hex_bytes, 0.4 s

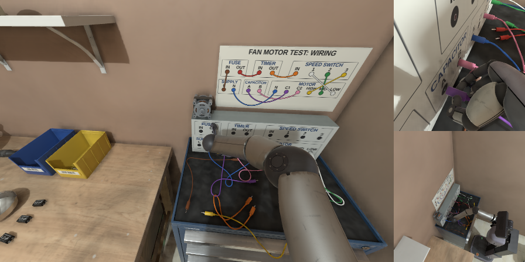R 133 526 526, -11 75 65, 97 23 -11, 1, tips 12 31 89, 15 50 92, 6 38 52, -8 36 47. Base. Head 6 38. Camera 1530, 0 61 79, 100 0 0

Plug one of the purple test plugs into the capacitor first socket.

8267FE81892A7FF8F9FE1800800800800800800800800800800800800800800800800800
